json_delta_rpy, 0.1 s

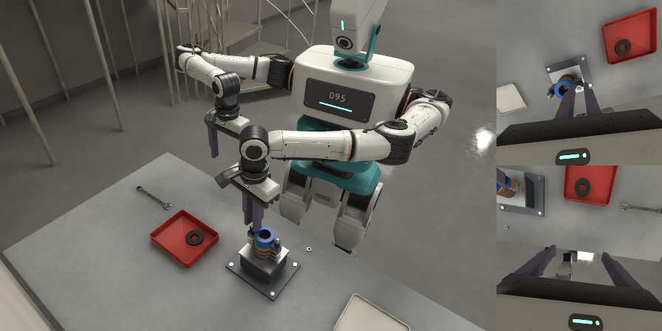R 361 -241 1037, 0 0 -100, -12 -99 0, 116. L 523 -57 1014, 0 0 -100, -25 -97 0, 21. Base. Camera 1011 228 1671, -66 -41 -63, -53 85 1

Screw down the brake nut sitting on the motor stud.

{"left": {"rotation": {"roll": 0.0, "pitch": 0.0, "yaw": 12.6}}}
